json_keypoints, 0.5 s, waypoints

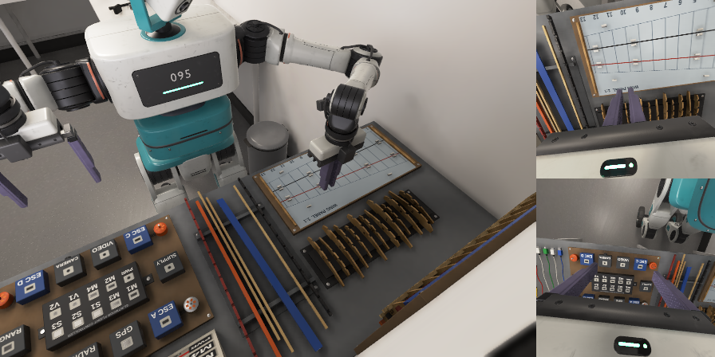R 270 -316 1051, 0 0 -100, 0 100 0, 128. L 438 259 920, 0 0 -100, -5 100 0, 13. Base. Camera 799 -117 1535, -56 30 -77, 47 88 1
{"right": {"points": [269.8, -315.5, 1171.4, 269.7, -389.5, 1051.4, 269.7, -241.5, 1051.3]}, "left": {"points": [438.8, 258.7, 1039.5, 437.7, 275.8, 919.6, 439.2, 242.6, 919.5]}, "base": [0.0, 0.0, 0.000]}

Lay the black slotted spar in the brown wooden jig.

{"right": {"points": [269.9, -315.3, 1171.5, 269.8, -389.2, 1051.4, 269.9, -241.2, 1051.5]}, "left": {"points": [464.3, 124.8, 1005.3, 463.5, 141.0, 885.3, 465.0, 108.4, 885.4]}, "base": [-0.6, 0.0, 0.000]}
